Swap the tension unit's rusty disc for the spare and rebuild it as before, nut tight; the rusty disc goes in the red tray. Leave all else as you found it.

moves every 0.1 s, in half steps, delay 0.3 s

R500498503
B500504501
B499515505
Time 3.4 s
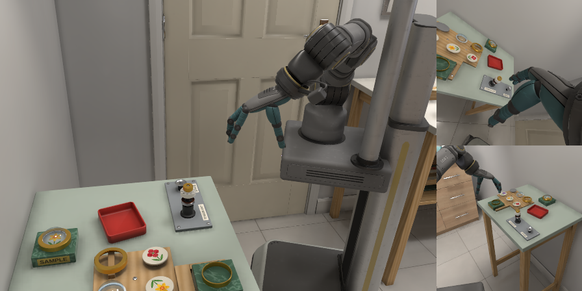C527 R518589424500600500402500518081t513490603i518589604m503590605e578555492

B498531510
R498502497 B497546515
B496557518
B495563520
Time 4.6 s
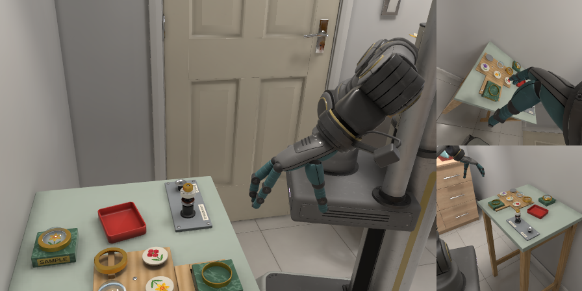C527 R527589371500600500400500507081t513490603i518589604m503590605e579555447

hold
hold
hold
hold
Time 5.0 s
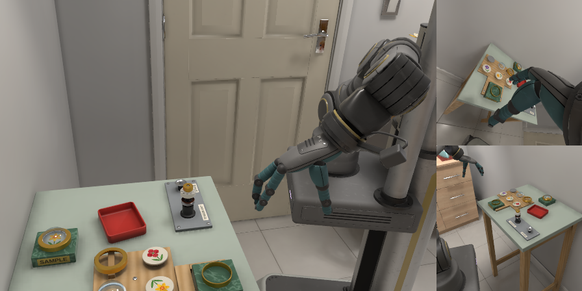C527 R527588370500600500400500507081t513490603i518589604m503590605e580555444

R489498518500506500500t500504501i500497501m500496500
R475498537500514500500t500509501i500491501m500491500
R454498565500524500500t500511501i500489501m500488500
R438498587500534500500t500513500i500488500m500488500
R428500604500540500500t500511500i500490500m500488500
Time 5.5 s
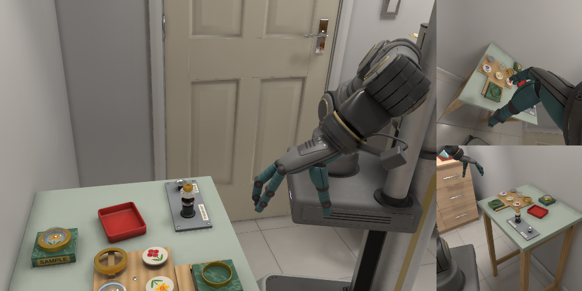C527 R527589370500600500400500507081t513490604i518588604m503589605e580555444

R423500614500544500500t500511500i500489500m500488500
R421500615500544500500t500512500i500489500m500488500
R420500616500544500500t500504500i500499500m500499500
R420500616500544500500t501516498i500492499m500496499
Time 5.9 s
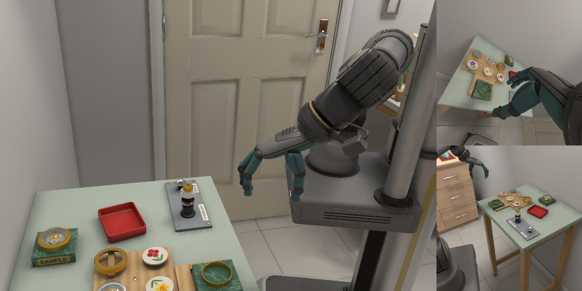C527 R519588381500600500403500523056t513505605i518574606m503574605e580550448

R421504615500544500500t500502500i500496500m500496500
R421514615500544500500t500502500m500498500
R423528611502542499500t501514496i500489497m500493498
R427544606502540499500t500499500i500499500m500499500
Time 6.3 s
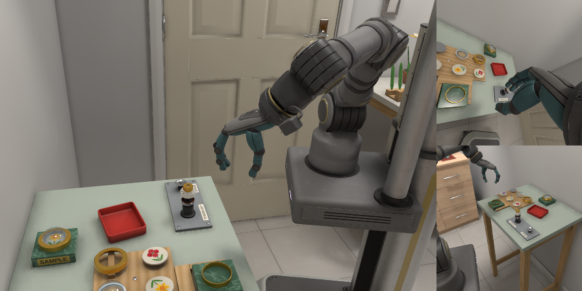C527 R506589400500600500411500546037t513516604i518565606m503566605e577546454

R434558598500538500500
R446558578500530500500i500505501
R462550559500522500500e488512487
R477532535501512502500
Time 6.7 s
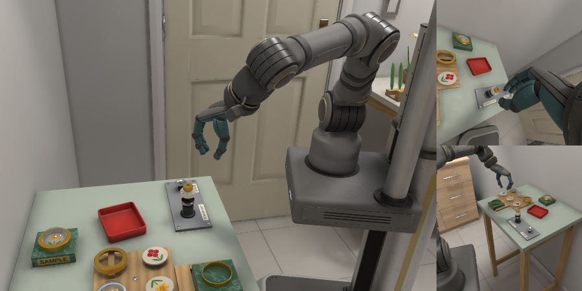C527 R494592417500600500425500566019t514526603i518556604m504560604e573544456

hold
hold
hold
hold
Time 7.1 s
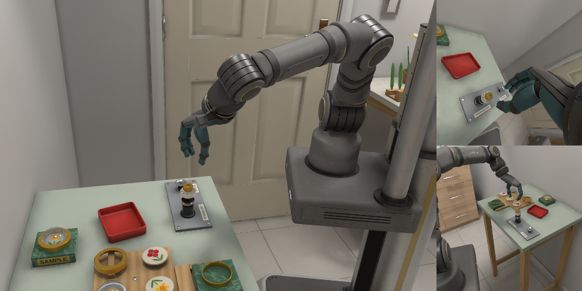C527 R487601428500600500435500576030t513518604i518561605m503561605e571546454

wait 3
R498498504
hold
hold
R494522505
R488546507
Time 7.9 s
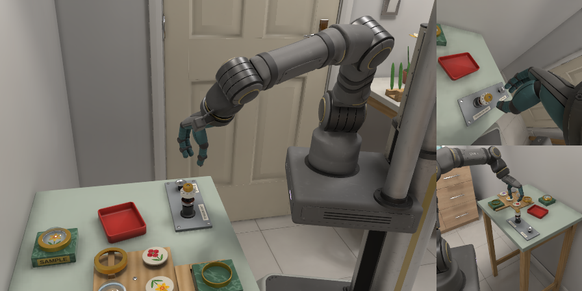C527 R487601429500600500435500576031t513518604i518561605m503561605e571546454

R483568508
R483574508
R489568506
R495558504
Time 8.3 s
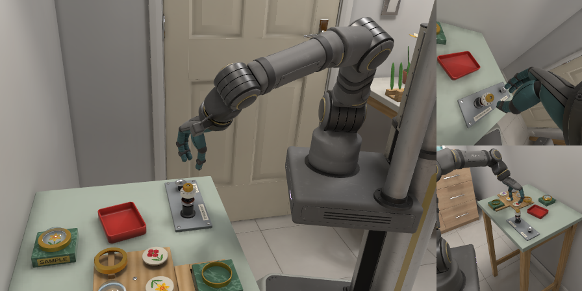C527 R486605429500600500435499576031t513518604i518561605m503561605e570547453

R498538504
R498520501
hold
R498502501
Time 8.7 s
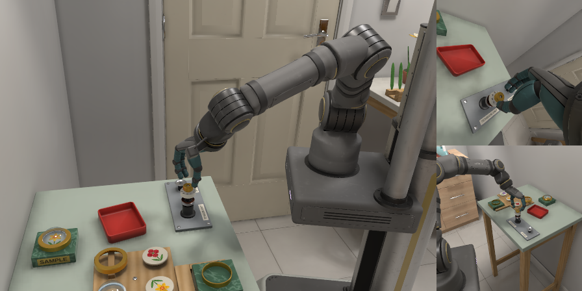C527 R484616430500600500435499576031t513518604i518561605m503561605e569549450

hold
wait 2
R500504503t500503500i500498500m500497500
R500508503t500505500i500496500m500495500
Rt500505500i500496500
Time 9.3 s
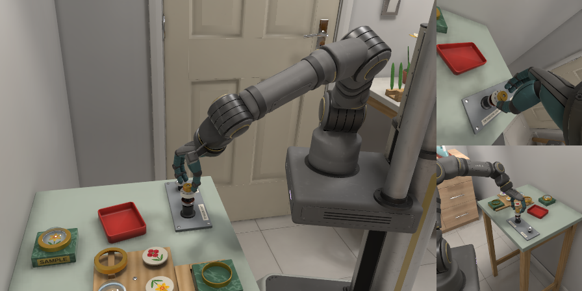C527 R484618430500600500435500576031t513518604i518561605m503561605e569550450

Rt500504500i500496500m500495500
R500502500499498498500t500504500i500496500m500495500
R498500501499496498500t500499500i500496500m500495500
R500500503500488500500i500496500m500495500
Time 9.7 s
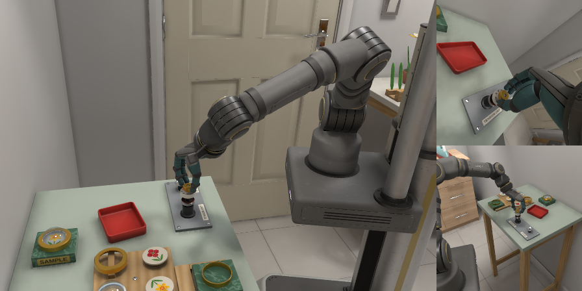C527 R484619430500600500435500576022t513522604i518557605m503557605e569550449

R500498503500476500500i500501500m500495500
R500498503500464500500i500501500m500495500
R500498500500454500500t500502500i500499500m500499500
R498500501500446500500t500509498i500493498m500498498
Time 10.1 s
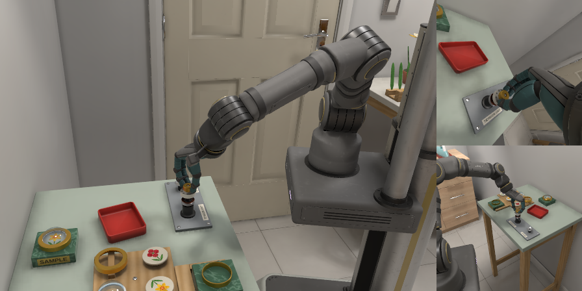C527 R484619430500600500433500574018t513522604i518553605m504551605e569550450

R500500500500440500500t501517495i499488496m500496497
R498500501500432500500t501516495m500495497
R498498501500426500500
R498498501499416498500
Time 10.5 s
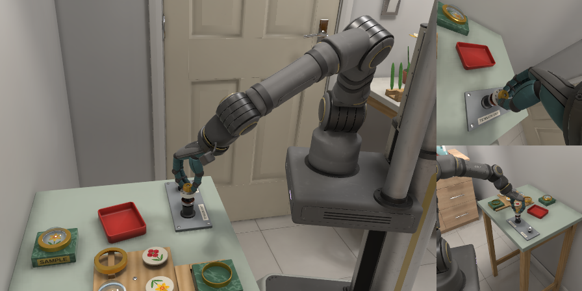C527 R484619430500600500416500555014t513524604i518553605m503549605e571546454

R500500503499408498500i500489497
R500500503499402498500
R501500502497402500500
R501500502498404501500t502515495i500487495
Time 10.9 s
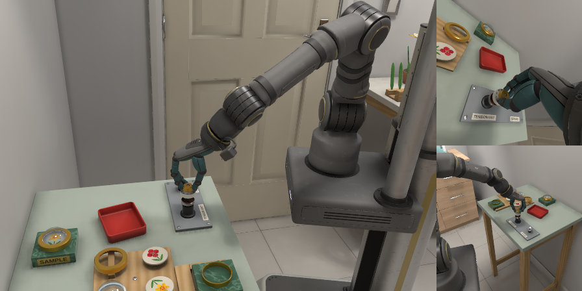C527 R484619430500600501401500516013t513525604i517553605m503549604e571540464

R500498503498408501500t502517494i499486495m501495498
R500498503501412502500t502519493i499484494m501494497
R500498503500408500500t503520492m501493497
R500498500500400500500
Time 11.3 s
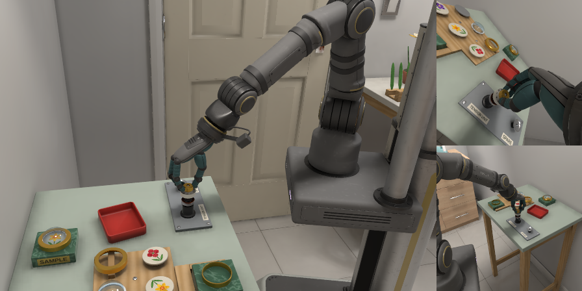C527 R484619430501600500407501463012t512526604i518553605m503549604e567536477

R500498500499390498500t503519493i499483493
R500498500496382498500
R500498500496378498500
R500498500498376497500
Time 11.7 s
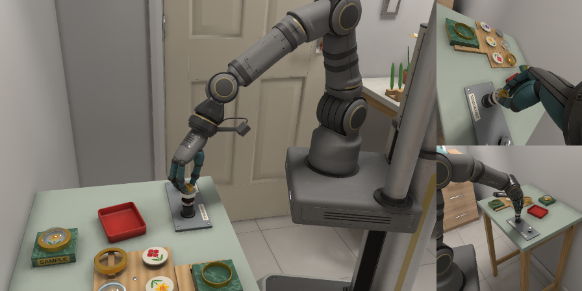C527 R484619430500600502437501423012t513527603i518553605m504549605e561536482

R501498502499394498500
R501498502499430498500
hold
R502498503500488500500t502518494i498485495m500495498
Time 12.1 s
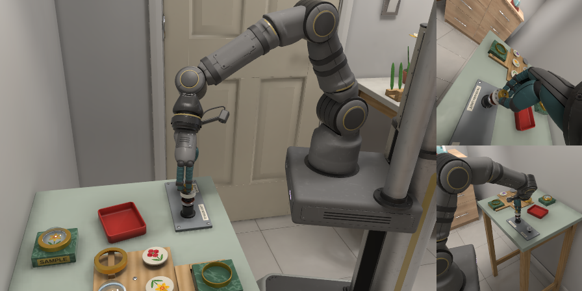C527 R483619430500600500498500400012t513526604i519552605m504548604e550540483

Rt502516495i498487495m500496498
Rt502517494i499486494
Rt502515495i500488495
Rt501506499i500495499m500498500
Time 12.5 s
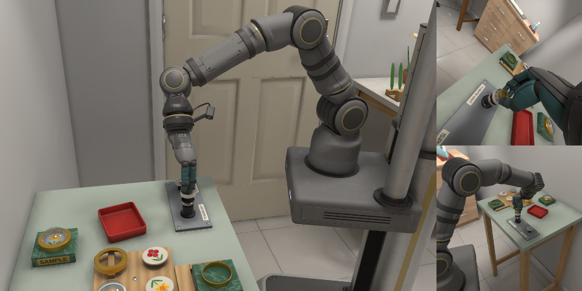C527 R483619430500600500521500402012t513526604i518553605m503548605e543544482

R500498503500502500500t500499500i499501500m500501500
Rt500499500i499501500m500501500
R500498503500506500500t500498500i500502500m500502500
R501498502500540500500t500498500i500502500m500502500
R501498502500584500500t500495500i500505500m500506500
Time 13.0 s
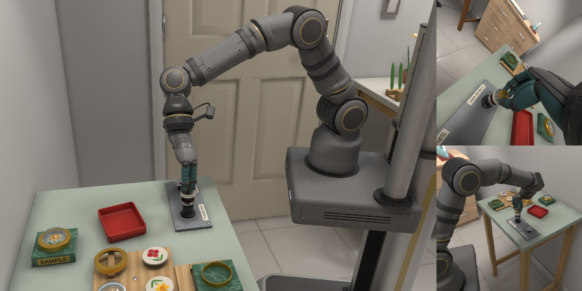C527 R484619430500600500521500402014t512525604i518554605m503549605e543544482

R502498503500620500500t500492500i500508500m500512500
R501498504500634500500t501494500i500506500m500510500
R501498504498604501500
hold
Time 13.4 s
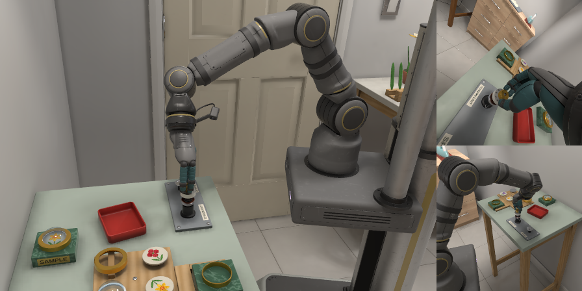C527 R483619430500600501504501400020t512522604i517557605m503553605e547542482

R498496501
R496498501
R479498496
R463500488
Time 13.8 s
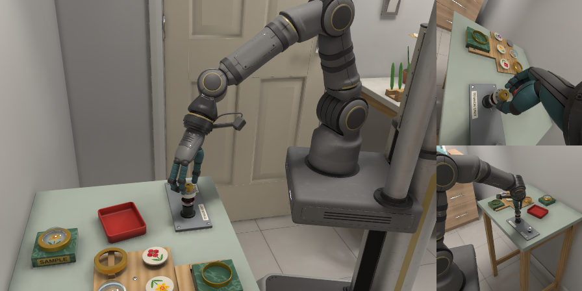C527 R484619430500600500446500416034t513516604i517563605m503562605e559536484

R456500478e467518473
R461500469
R481500462
R501500459
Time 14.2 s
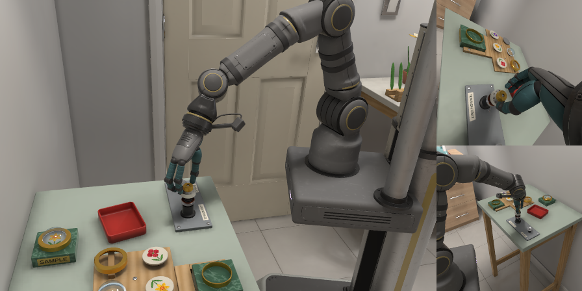C527 R482619429500600500444500417034t513516604i517563605m503563605e557537483

R523500470t502502501
R537498482t503502501
R542498503
R537500522t505497501
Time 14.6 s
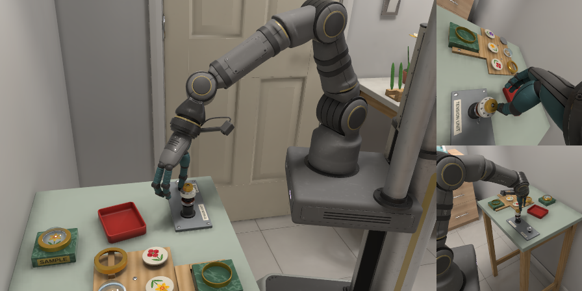C527 R477619424500600500444500417035t511515604i517563605m503563605e553539479

R519500538t504495501
R499500546t501492501
R478500537t498492500
R464500522t496493500
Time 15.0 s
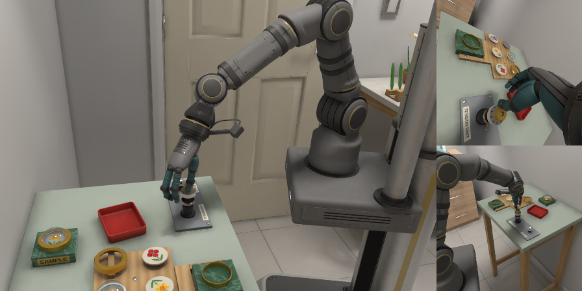C527 R482619422500600500445500417028t514522604i517563605m503563605e557538480

R460500500t494497500
R464500482t494501500
R481500469t496504499
R502500463t498506499
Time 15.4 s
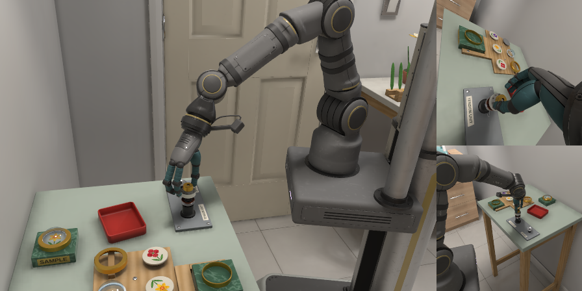C527 R481619428500600500444500417038t517512605i517563605m503563605e557537481

R523498470t500506499
R537498482t503505500
R541498501
R537500522t507499501
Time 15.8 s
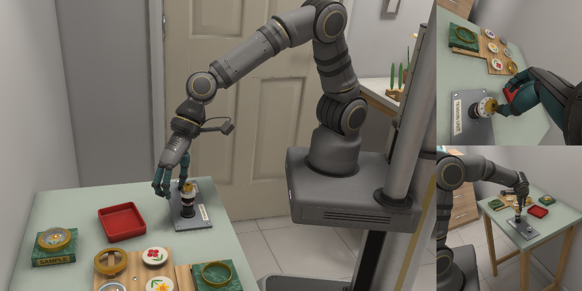C527 R477619424500600500444500417038t509512604i517563605m503563605e553539479

R521500537t506495501
R499502546t503491502
R479502538t499489502
R464500525t497491501
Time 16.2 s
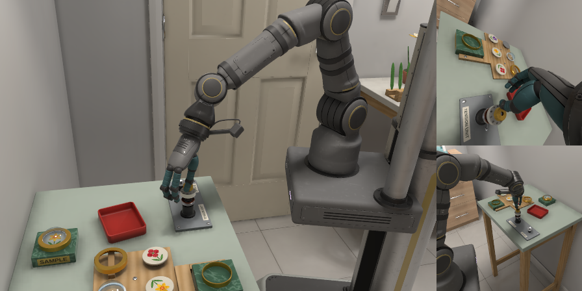C527 R482618422499600500445500417026t512524603i517563605m503563605e557538480

R460500503t494495500
R464500482t494500500
R482500466t495503500
R501500462t497505500
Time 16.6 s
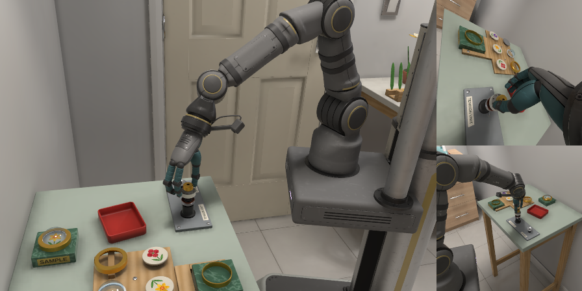C527 R481619428500600500444500417038t518512605i517563605m503563605e557537481

R523498470t500506499
R537498482t503506500
R542498503t506504500
R538500521t508499501
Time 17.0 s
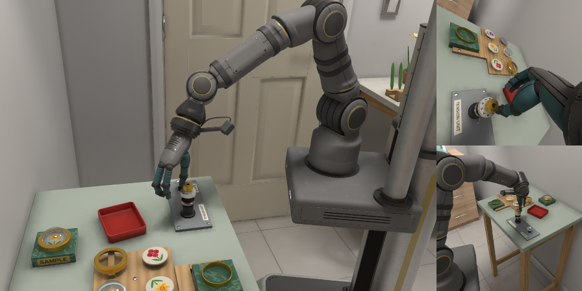C527 R477619424500600500445500417039t508511605i517563605m503563605e553539479

R519500538t507495501
R499500546t504491501
R477500540t500491501
R464500525t497492501
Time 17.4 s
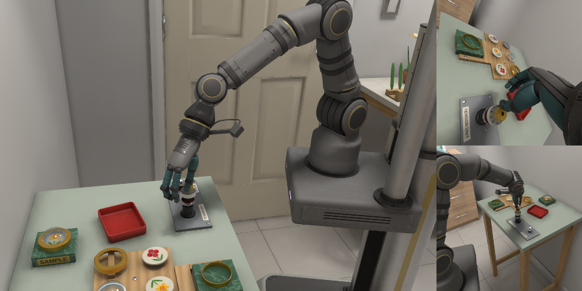C527 R482618422500600500445500417026t512524603i517563605m503563605e557538480

R458500504t494495500
R464500482t493500500
R481500469t495504500
R501500462t497506500
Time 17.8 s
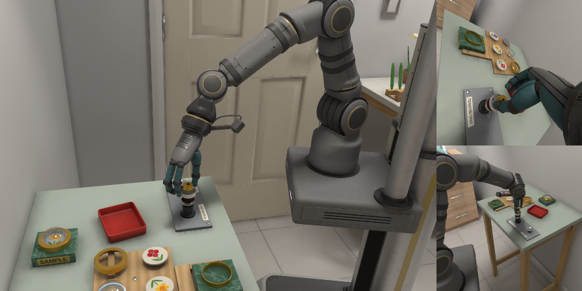C527 R481619428500600500445500417038t519512605i517563605m503563605e557537482

R521500469t500507500
R535498483t502506500
R542500503t506504500
R537500522t508500500
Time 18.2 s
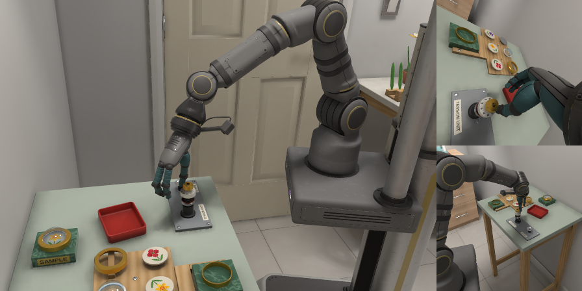C527 R477619424500600500445500417038t509512605i517563605m503563605e553539479

R519500538499502498500t506495501
R501500547t503492501
R497498545t500491501
R500498540t497492501
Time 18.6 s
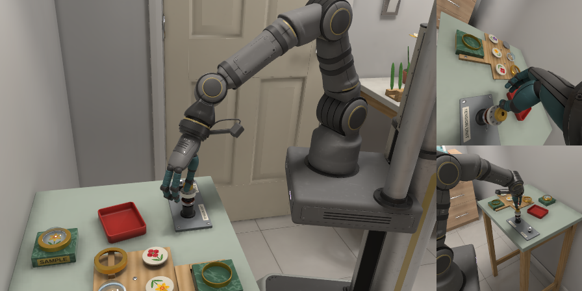C527 R483618422500600500445500417027t512524603i517563605m503563605e557538480

R503498528t495496500
Rt497500500
Rt498502500
hold
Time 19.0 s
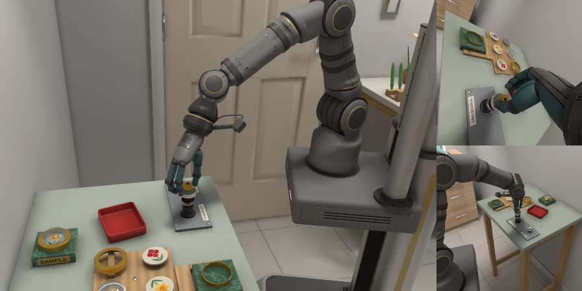C527 R483618428500600500444500417035t516515605i517563605m503563605e558537483

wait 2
Rt500505500i500495500m500495500
R500498500t500511500i500489500m500489500
Rt500504500i500498500m500499500
Rt500508498i500495499m501498499
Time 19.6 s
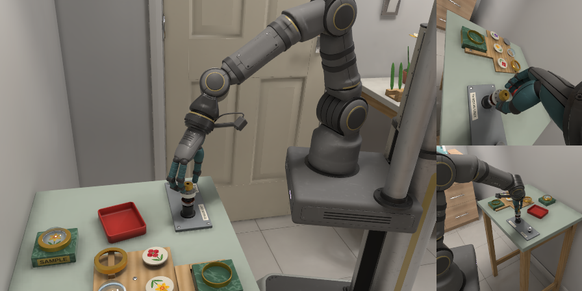C527 R484618430500600500444500417034t513516605i517563605m503562605e559536483

Rt500503500i500496500m500496500
R498500501t500501500i500497500m500498500
Rt500504499i500496499m500498500
Ri500498499
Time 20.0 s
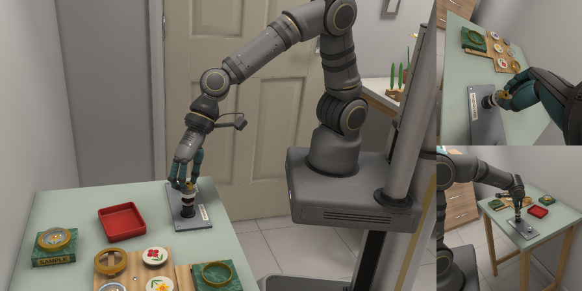C527 R484618430500600500444500417019t513524604i517555605m503557605e559536483

Ri500497500m500499500
Ri500498500
Ri500497499
R498498501m500499500
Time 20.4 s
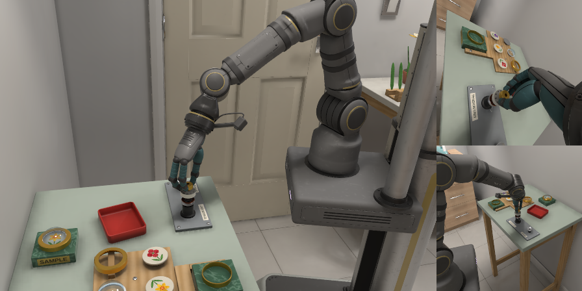C527 R484618430500600500444500417017t513525604i518554605m503554605e559536483

R498496501
R498490501
R498478501
R498466504500502500500
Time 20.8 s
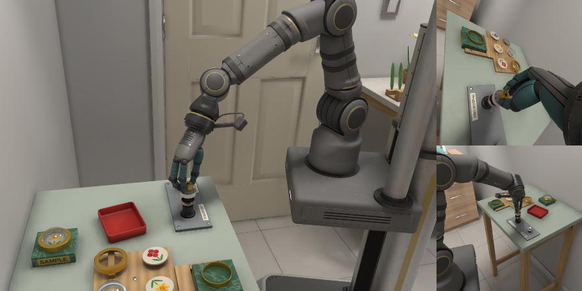C527 R484618430500600500444500417016t513525604i518553605m503553605e559536483

R494460512500514500500
R488462521500526500500t501505499i500497499
R482472529500538500500
R478484534500546500500
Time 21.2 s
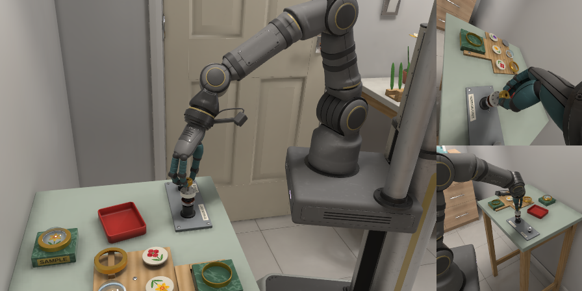C527 R484615430500600500444500417016t513525604i518553605m503553605e560536484

R475496537500550500500i499496499
R477506535500550500500
R480522530500540500500
R485540524500530500500
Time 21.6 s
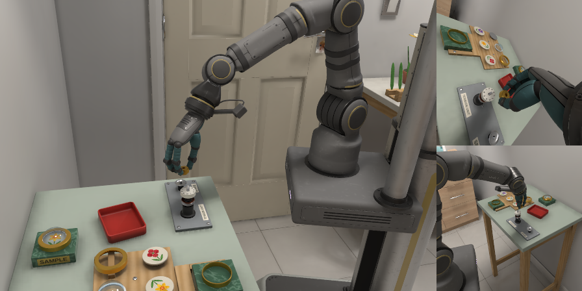C527 R481611434500600500428500430015t513525604i518554605m503553605e563535485

R491556514
R496566508
R498570504
R500572503
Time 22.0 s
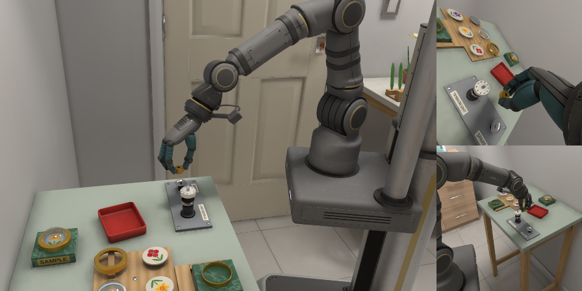C527 R478615439500600500415500448016t513525604i517554605m503553605e564535485

R498568501
R500564500t500505499m500499499
R500552500
R501538502
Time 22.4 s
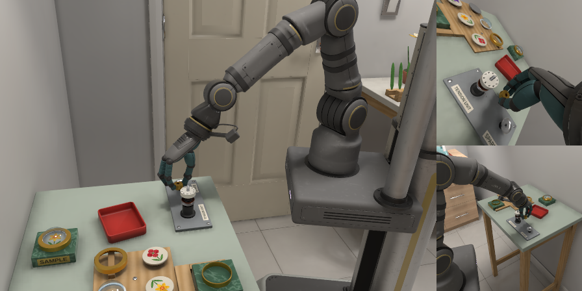C527 R478626439500600500414500449016t513525604i517554605m503553605e560536482

hold
R500510503
hold
hold
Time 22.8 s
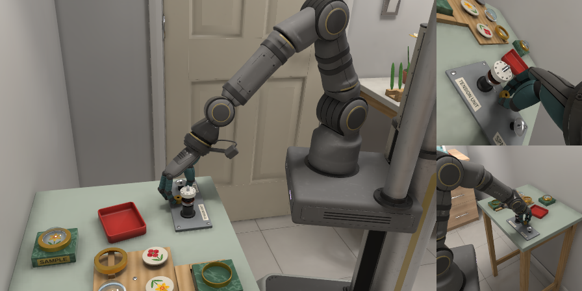C527 R478634439500600500414500449015t513525604i517554605m503553605e555538481

hold
R498500501500502500500t500502499i500498499
Rt500501500i500501500
Rt500499500m500501500
Rt500498500i500502500m500502500
Rt500498500i500502500m500503500
